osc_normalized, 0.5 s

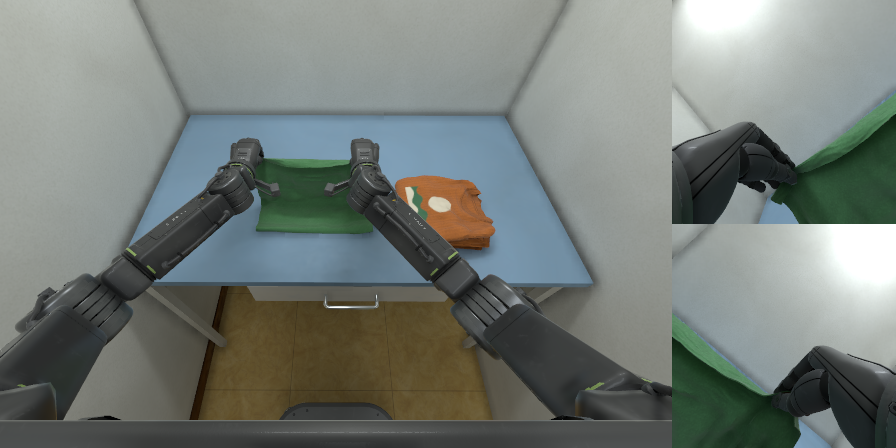R 693 -50 986, 61 0 -79, 79 -1 61, 0, tips 12 33 105, 14 43 105, 4 40 106, -10 38 102, -23 40 92. L 694 191 987, 62 0 -78, -78 -1 -62, 0, tips 12 -33 106, 17 -45 106, 4 -44 108, -10 -38 102, -24 -40 92. Base. Head 0 54. Camera 127 1 1498, 58 0 -82, 0 -100 0

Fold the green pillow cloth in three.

[0.016, -0.003, -0.017, 0.000, 0.000, 0.000, 1.00, 0.000, 0.000, 0.000, 0.000, 0.000, 0.000, 0.000, 0.000, 0.000, 0.000, 0.000, 0.000, 0.000, 0.000, 0.000, 0.020, 0.003, -0.020, 0.000, 0.000, 0.000, 0.99, 0.000, 0.000, 0.000, 0.000, 0.000, 0.000, 0.000, 0.000, 0.000, 0.000, 0.000, 0.000, 0.000, 0.000, 0.000, 0.000, 0.000, 0.000, 0.000, 0.000]
